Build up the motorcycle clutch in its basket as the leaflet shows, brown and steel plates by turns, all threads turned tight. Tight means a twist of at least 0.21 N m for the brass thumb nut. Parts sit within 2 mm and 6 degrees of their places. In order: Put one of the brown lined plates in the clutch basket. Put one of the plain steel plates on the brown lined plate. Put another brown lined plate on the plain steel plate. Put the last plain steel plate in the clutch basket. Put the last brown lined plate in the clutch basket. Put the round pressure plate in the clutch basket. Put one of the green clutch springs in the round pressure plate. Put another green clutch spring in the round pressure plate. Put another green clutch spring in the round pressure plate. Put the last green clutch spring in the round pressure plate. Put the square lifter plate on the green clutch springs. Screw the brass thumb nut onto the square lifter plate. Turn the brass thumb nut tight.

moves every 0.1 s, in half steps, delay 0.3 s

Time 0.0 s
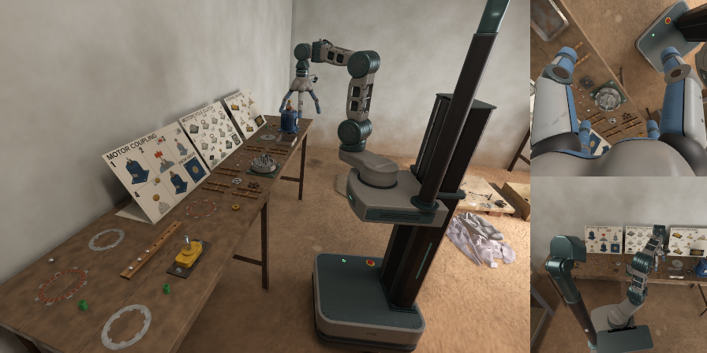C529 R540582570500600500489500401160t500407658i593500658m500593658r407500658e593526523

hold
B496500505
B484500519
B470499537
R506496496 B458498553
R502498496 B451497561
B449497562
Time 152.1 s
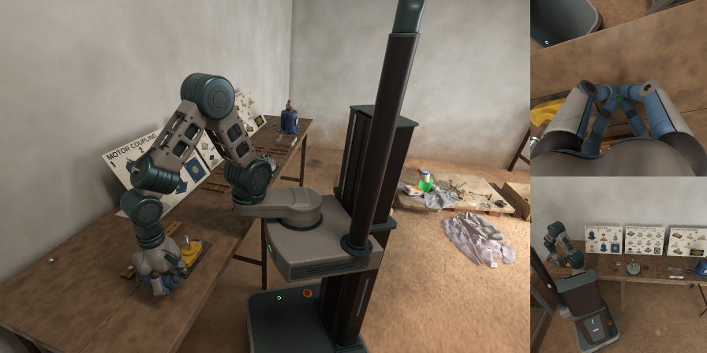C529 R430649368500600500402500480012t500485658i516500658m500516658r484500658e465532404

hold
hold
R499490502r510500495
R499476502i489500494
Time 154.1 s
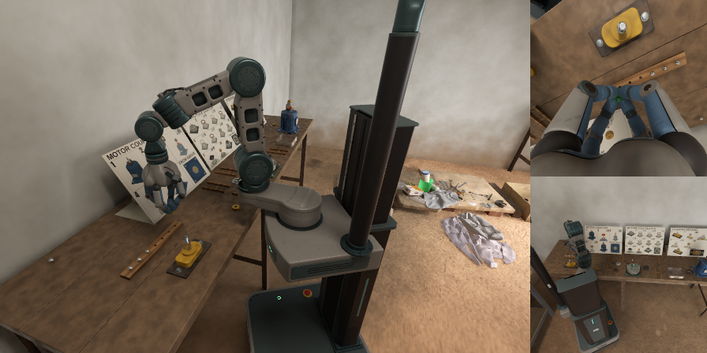C529 R421618425500600500400500502010t500486657i514500657m500515657r485500657e486526441

R530492605503506499500
R535496603503506499500
R541498601500506500500
R545498601500506500500
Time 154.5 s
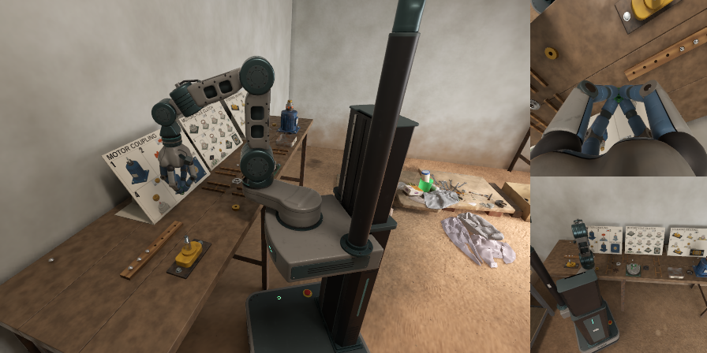C529 R426616448500600500400500507010t500486657i514500657m500515657r485500657e494526448

R550500601500506500500
R551502597503506499500
R555504594503506499500
R558506591501506498500e528500525
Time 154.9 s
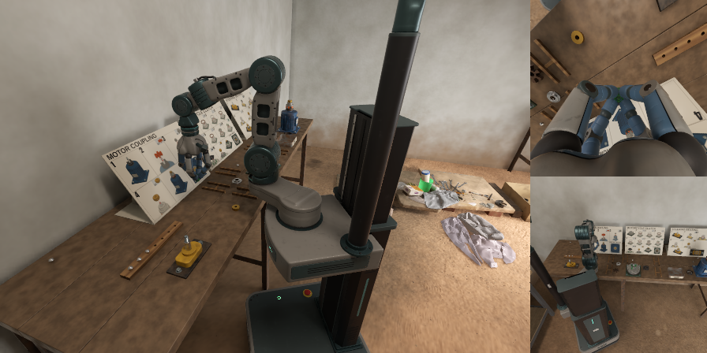C529 R435615469500600499401500511010t500486657i514500657m500515657r485500657e501526453

R563506591500508500500
R563506591500508500500
R564506587503506499500
R566506588503506499500
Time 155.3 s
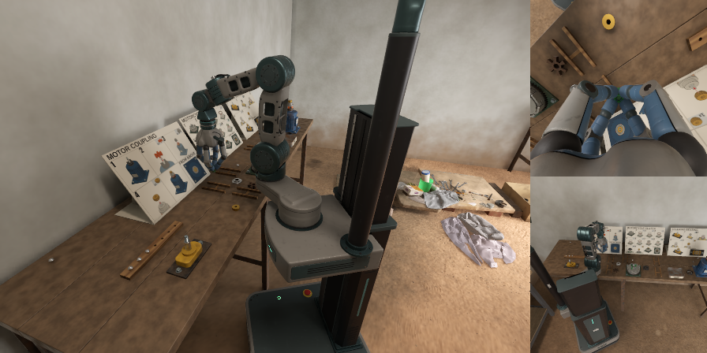C529 R447616489500600499401500516010t500486657i514500657m500515657r485500657e507526458

R569506587500508500500
R570508585500508500500
R570508585503506499500
R570506583503506499500
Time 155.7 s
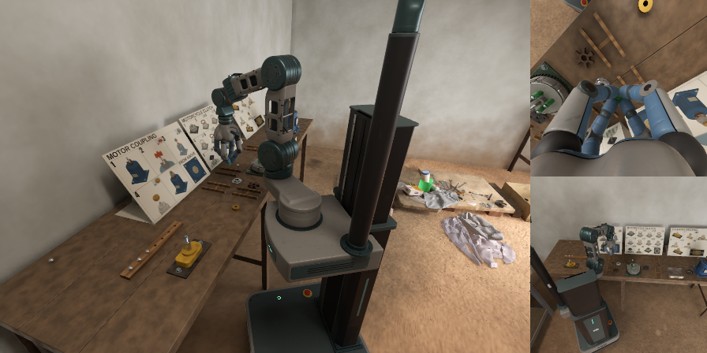C529 R461618508500600499402500521010t500486657i514500657m500515657r485500657e511526463

R570506583500506500500
R572506584500508500500
R572506584503508499500
R571506582503506499500
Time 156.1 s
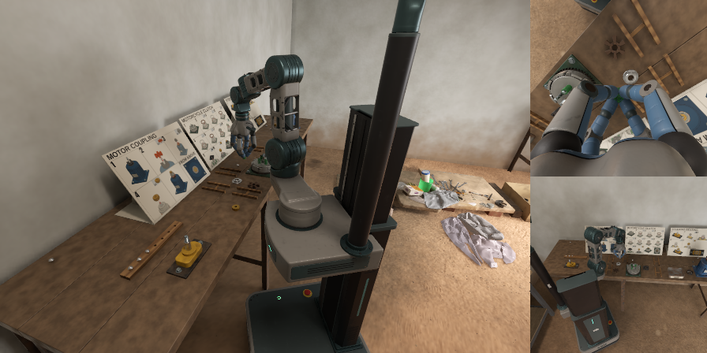C529 R476619526500600499403500525010t500486657i514500657m500515657r485500657e513526471

R567506576502506501500
R561506570502506501500
R551506557
R540510544501502498500
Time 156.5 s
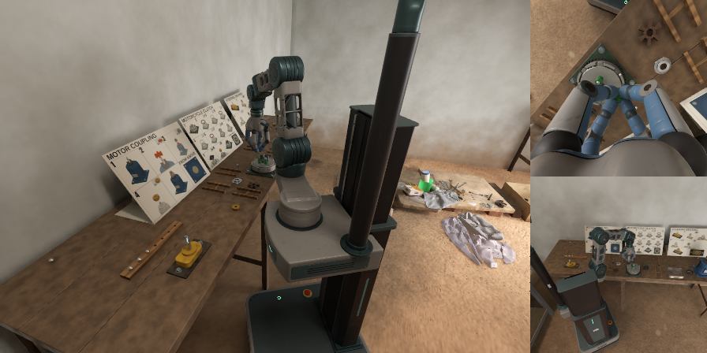C529 R491621544500600499404500530010t500486657i514500657m500515657r485500657e516528482

R525518528501502498500
R511526514
R505526504
R502520501
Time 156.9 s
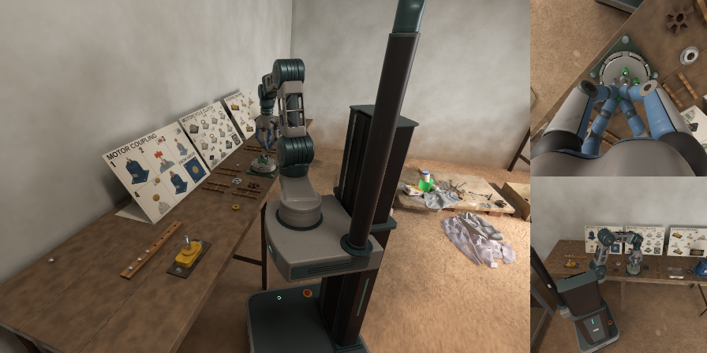C529 R500623554500600499405500532010t500486657i514500657m500515657r485500657e517531489

R500510500
hold
R498500499
hold
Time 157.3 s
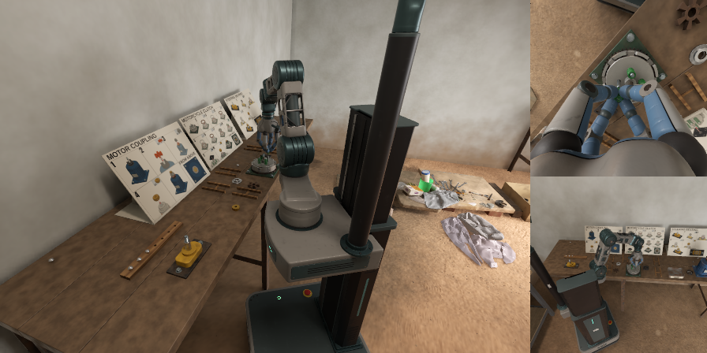C529 R501628554500600500405500532010t500486657i514500657m500515657r485500657e517532491

hold
R500502500
R501506498
R501508498
R501506498
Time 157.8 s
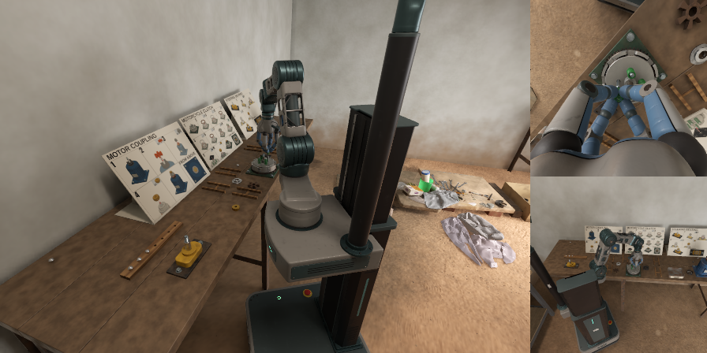C529 R500628554500600500405500532010t500486657i514500657m500515657r485500657e517532491

R500508500
R500510500
R500512500
R500512500
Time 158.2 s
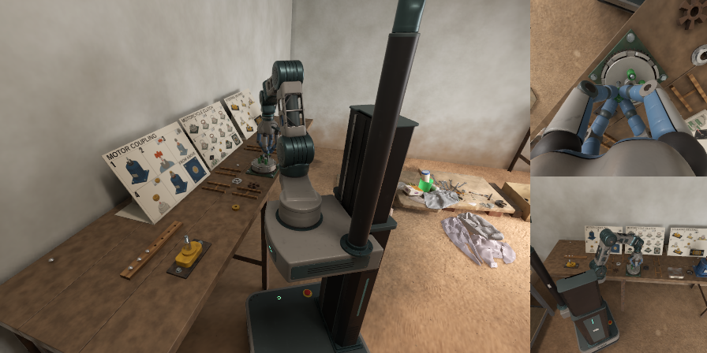C529 R500629554500600500405500532010t500486657i514500657m500515657r485500657e517532492

R500512500i490500495m500487493r511500494
R500510500
R498510499
R498512499
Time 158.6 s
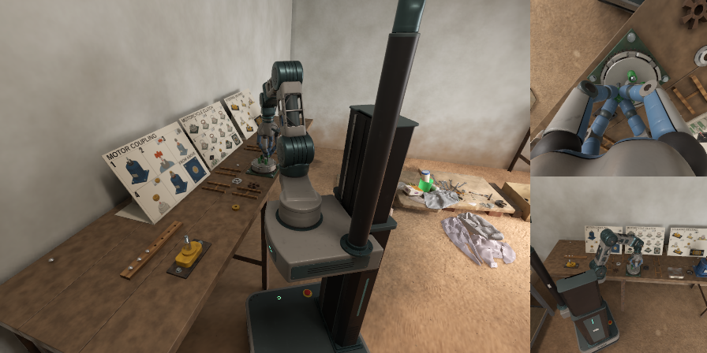C529 R500632554500600500405500532010t500486657i514500657m500515657r485500657e517532493

R500512500
R500512500
R500512500
R500512500
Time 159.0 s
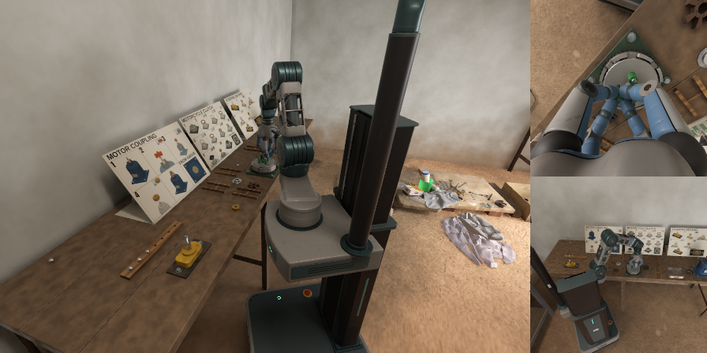C529 R500635554500600500405500532010t500486657i514500657m500515657r486500656e516533494

R500510500
R500510500
hold
hold
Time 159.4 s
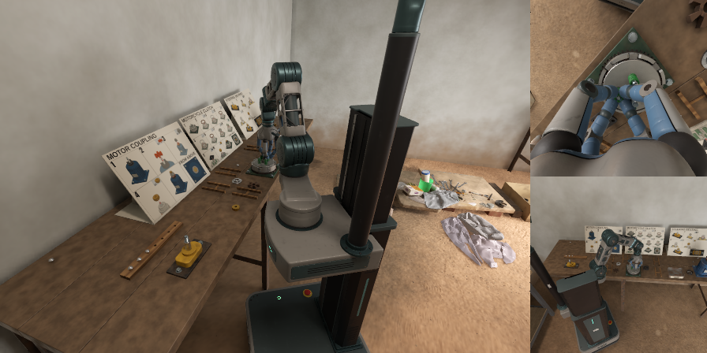C529 R500637554500600500405500532010t500486657i514500657m500515657r486500656e516534495

hold
Rt500504498i495500498m500494497r505500498
Rt500501500i501500500m500501500r501500500
Rt500498500i502500500m500502500r498500500
Rt500497500i503500500m500503500r497500500
hold
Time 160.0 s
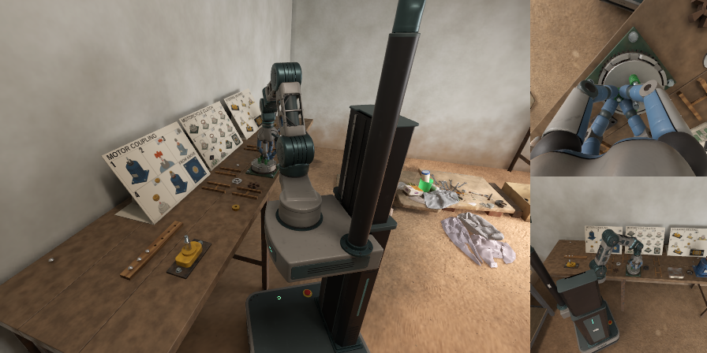C529 R501638554500600500405500532011t500485657i515500657m500515657r485500657e516534495

hold
Rm500503501r501500500
Ri503500501m500504501
R498496499t500491500i512500501m500513501r492500500
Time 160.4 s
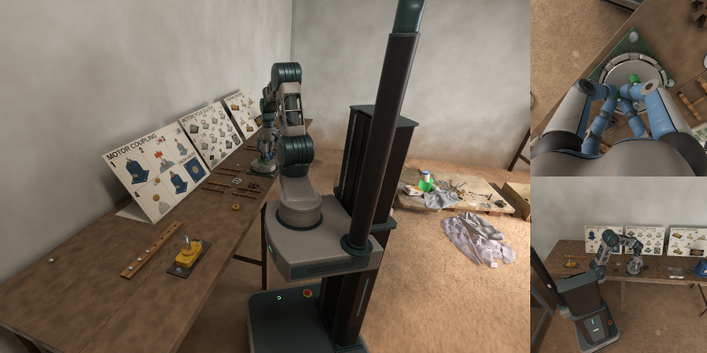C529 R501638554500600500405500532014t500483657i516500657m500516656r482500657e516534495

R498488499i514500501m500515501
R498474499i515500501m500516502e511494490
R496458498i514500501m500514502r496500500e512492483
R500454504t500491500i519500500m500520501r490500500
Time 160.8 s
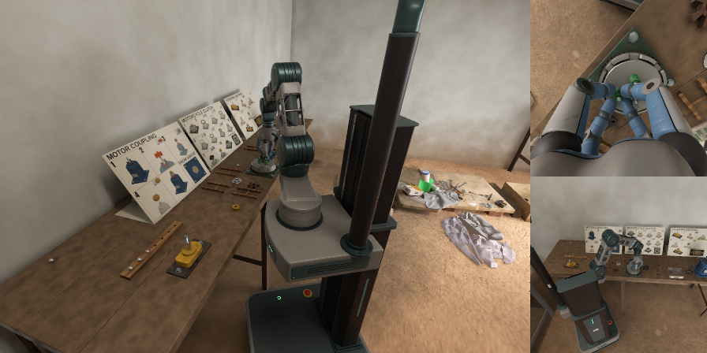C529 R501637554500600500405500532022t500478657i519500656m500519656r480500657e516534495

R501460513i507500500m500508500
R502472531i501500500m500501500
R502484551500498500500i496500500m500496500
R499500567m500496500
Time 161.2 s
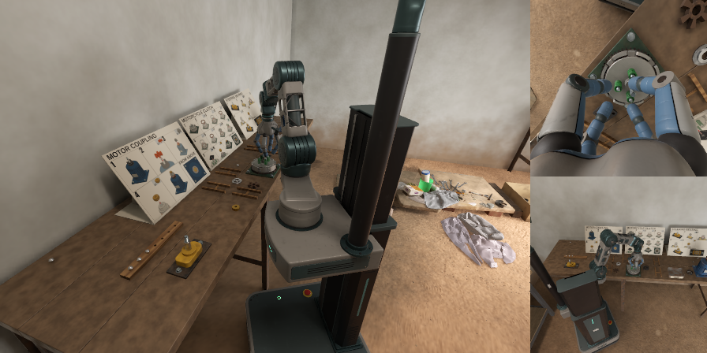C529 R500628555500600500405500532053t500468658i539500657m500539657r469500657e518532492

R493518576
R488530576
R486532572502502501500
R488530562
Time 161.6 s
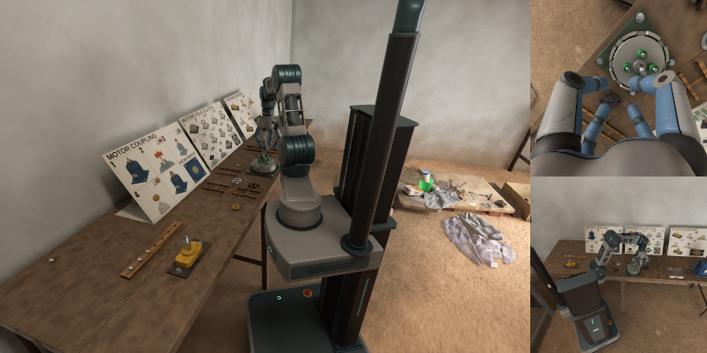C529 R500627568500600499405500531051t500465658i535500657m500535657r466500657e516538502

R491526551
R494522534
R496516520
R498510510
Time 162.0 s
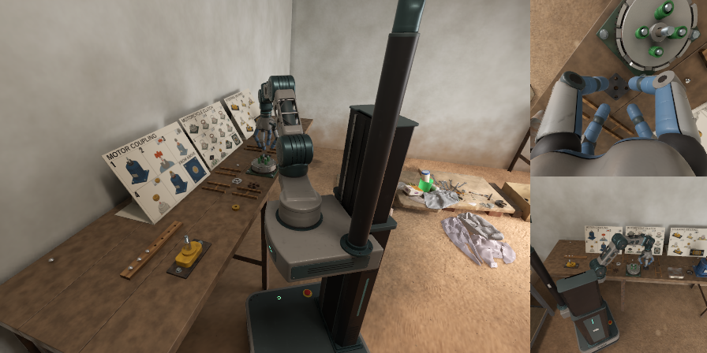C529 R497634582500600499405500532050t500465658i535500657m500535657r466500657e512549514

hold
hold
hold
R501510498
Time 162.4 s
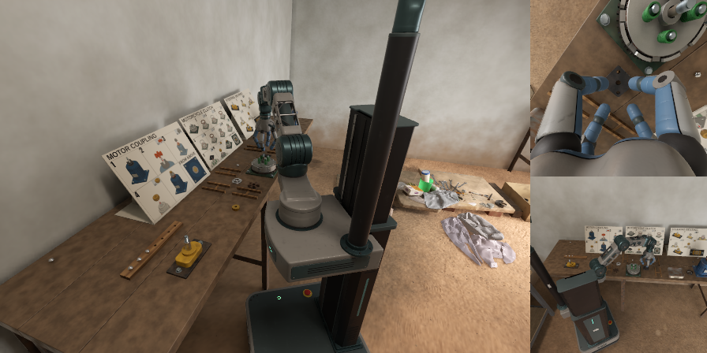C529 R497636584500600500405500532050t500465658i535500657m500535657r466500657e512552516

R501522498500502500500
R501536498
R500544500
R500542500
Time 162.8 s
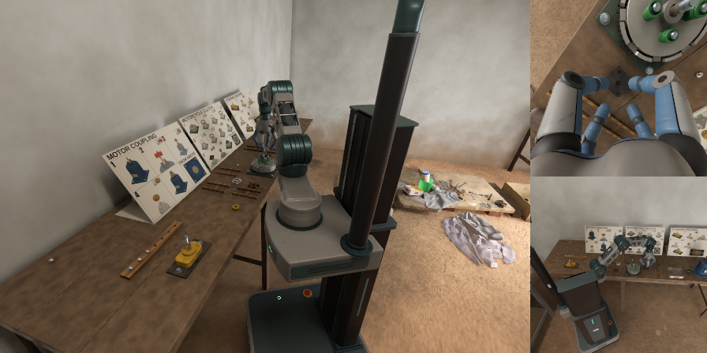C529 R497638584500600500405500532050t500465658i535500657m500535657r466500657e512552517

R500532500
R500522500
R500514500
hold
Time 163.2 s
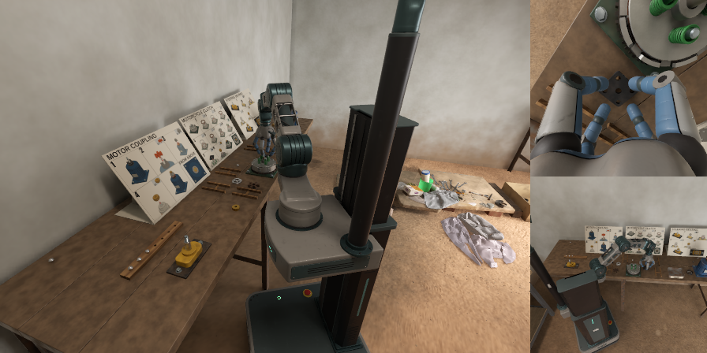C529 R497647584500600500405500533050t500465658i535500657m500535657r466500657e511555519

hold
Rt500506500i495500500m500495500r505500500
Rt500512500i489500500m500488500r511500500
Rt500512500
Rt500506499i489500500m500489500r511500500
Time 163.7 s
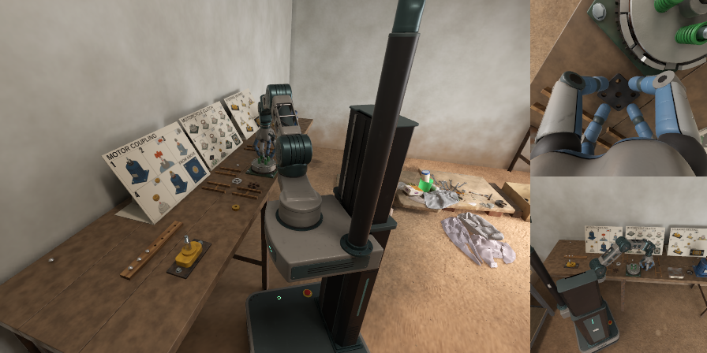C529 R497649584500600500405500533050t500465658i535500657m500534657r466500657e511555519

Rt500502499i499500500m500498499r501500500
Rt500507497i493500497m500491496r507500497
Rt500512495i486500493m500485492r514500493
Rt500515494i481500491m500480491r519500491
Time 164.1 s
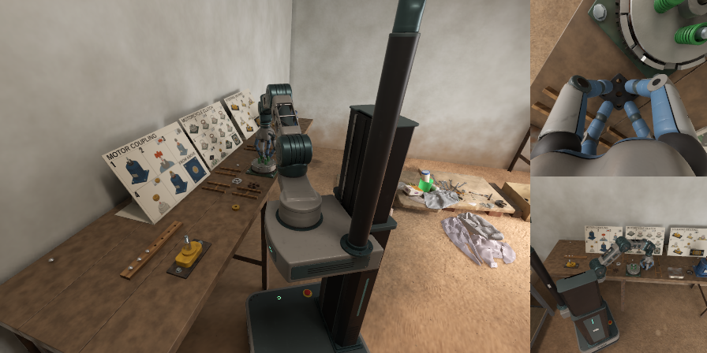C529 R497648584500600500405500533035t500473658i527500658m500527659r473500658e511555519

hold
Rm500480491
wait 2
R498494499
R499482497
R501462494
R500448485
R498440469
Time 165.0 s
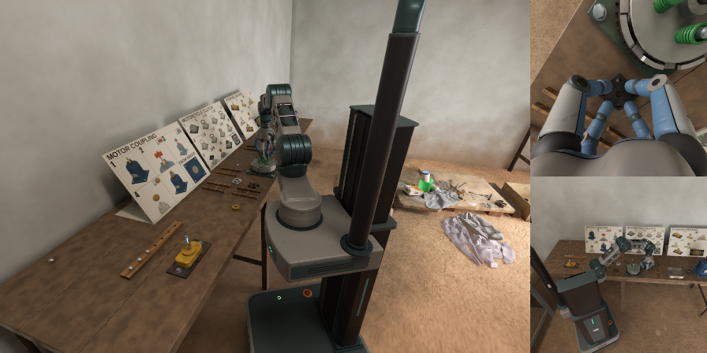C529 R497647584500600500405500532035t500473658i527500658m500527658r473500658e511554518

R496436450
R495436441500502500500
R496442439e513452445
R496458439498502499500
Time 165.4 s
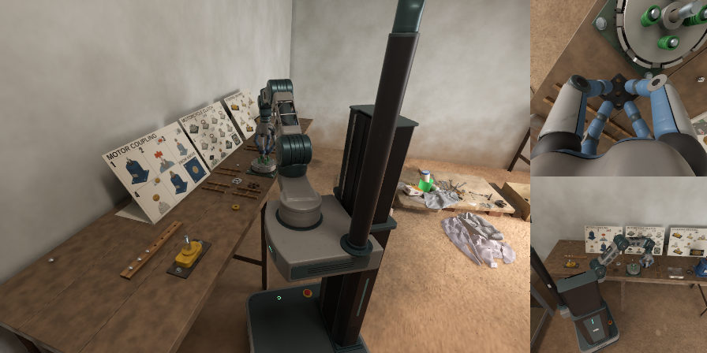C529 R497637580500600501405500532035t500473658i527500658m500527658r473500658e512546511

R498474436
R493482431
R494486430498498499500
R496492439
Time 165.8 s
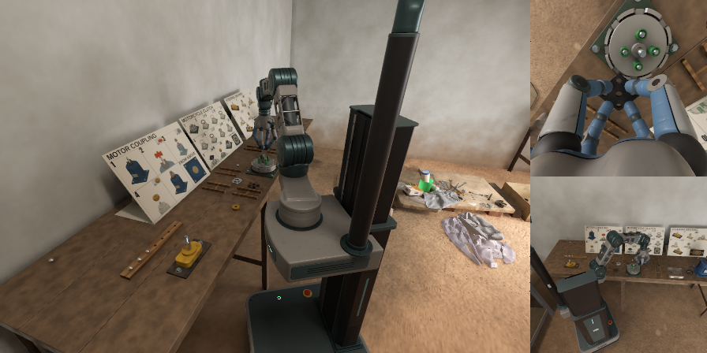C529 R496626567500600501406500534035t500473658i527500658m500527658r473500658e514536499

R496500455497498501500
R496508474
R500510491
R501508498
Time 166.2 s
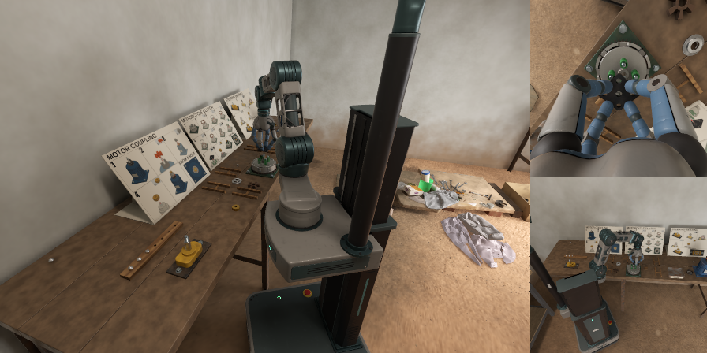C529 R495624553500600501406500533035t500473658i527500658m500527658r473500658e516531489

hold
hold
hold
R500500500
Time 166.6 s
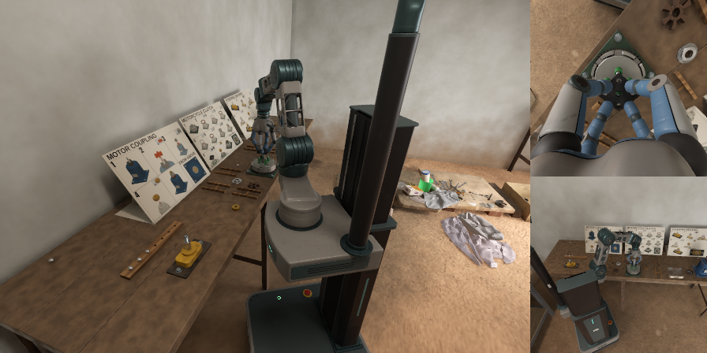C529 R495626551500600500406500533035t500473658i527500658m500527658r473500658e516531489

R500502500
R500504500
R500506500
R500506500
R500508500
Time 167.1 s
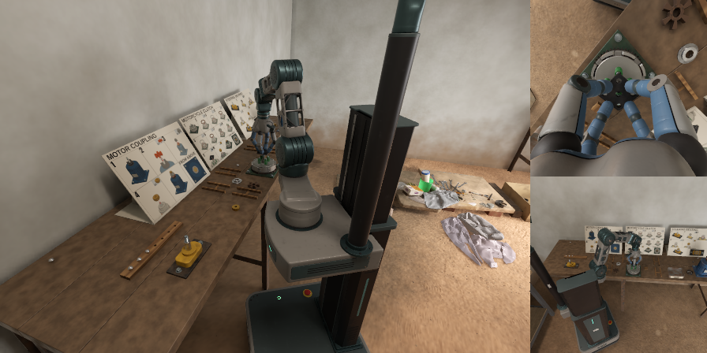C529 R495626551500600500406500533035t500473658i527500658m500527658r473500658e516531489

R500510500
R500510500
R500510500
R501510498
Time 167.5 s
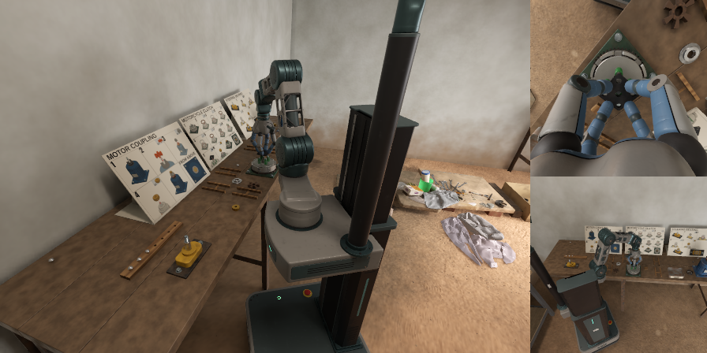C529 R495628551500600500406500533035t500473658i527500658m500527658r473500658e515531490

R501510498
R500508500
R500508500
R500510500
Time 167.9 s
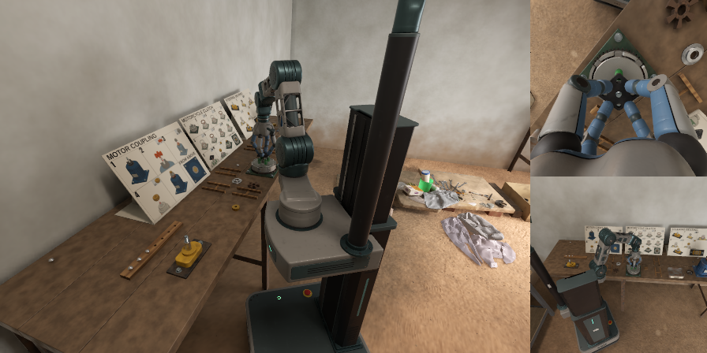C529 R495631551500600500406500533035t500473658i527500658m500527658r473500658e515532491

R500510500
R500510500
R500508500
hold
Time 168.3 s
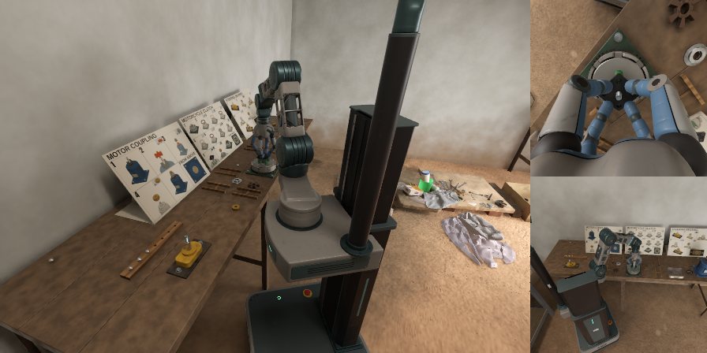C529 R495633551500600500406500533035t500473658i527500658m500527658r473500658e515532492

R500500500
hold
hold
hold
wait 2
